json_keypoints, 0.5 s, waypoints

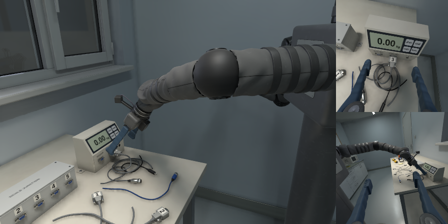R 355 -243 1091, 32 94 -10, 94 -33 -3, 124. L 727 23 897, 56 -17 -81, -30 -95 0, 124. Camera 436 782 1290, 13 -94 -33, -99 -13 -3
{"right": {"points": [316.6, -355.9, 1103.1, 287.5, -219.4, 1093.1, 423.4, -266.7, 1088.3]}, "left": {"points": [659.9, 44.1, 994.5, 705.2, -45.3, 896.8, 747.9, 92.2, 896.9]}}

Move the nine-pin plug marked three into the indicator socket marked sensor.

{"right": {"points": [316.6, -355.8, 1103.1, 287.4, -219.3, 1093.1, 423.4, -266.6, 1088.2]}, "left": {"points": [688.1, 33.2, 951.0, 741.3, -32.8, 853.7, 769.0, 58.1, 853.6]}}
